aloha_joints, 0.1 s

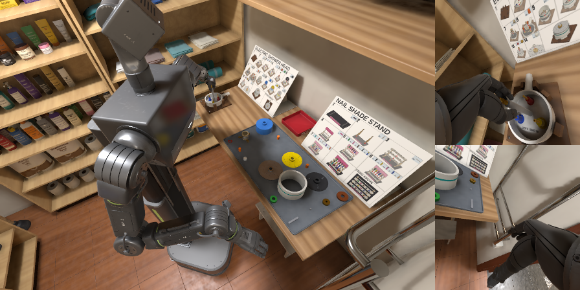R joints -17 18 -9 131 3 -75 19, 380 -199 139, 0 0 -100, 100 0 0, 81, tips 13 -10 103, 18 89 104, 3 90 105, -11 90 102, -24 88 86. L joints -45 13 77 91 40 -55 12, -25 681 125, 0 -2 -100, -17 -99 2, 16, tips 12 -25 104, 20 -54 106, 5 -54 105, -8 -34 53, -18 -33 49. Torso joints 931. Base. Camera 415 -419 925, -26 60 -75, 96 27 -11
[-0.781, 0.230, 1.344, 1.597, 0.692, -0.968, 0.205, 0.20, 0.012, -0.025, 0.104, 0.020, -0.054, 0.106, 0.005, -0.054, 0.105, -0.008, -0.034, 0.053, -0.018, -0.033, 0.049, -0.290, 0.313, -0.161, 2.278, 0.052, -1.306, 0.333, 1.00, 0.013, -0.010, 0.103, 0.018, 0.089, 0.104, 0.003, 0.090, 0.105, -0.011, 0.090, 0.102, -0.024, 0.088, 0.086, 0.931, 0.000, 0.000, 0.000]

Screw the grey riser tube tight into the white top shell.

[-0.574, 0.232, 1.366, 1.664, 0.171, -1.253, 0.786, 0.16, 0.012, -0.027, 0.104, 0.020, -0.051, 0.106, 0.005, -0.051, 0.105, -0.008, -0.033, 0.055, -0.018, -0.033, 0.050, -0.290, 0.313, -0.161, 2.279, 0.053, -1.307, 0.332, 1.00, 0.013, -0.010, 0.103, 0.018, 0.089, 0.104, 0.003, 0.090, 0.105, -0.011, 0.090, 0.102, -0.024, 0.088, 0.086, 0.931, 0.000, 0.000, 0.000]
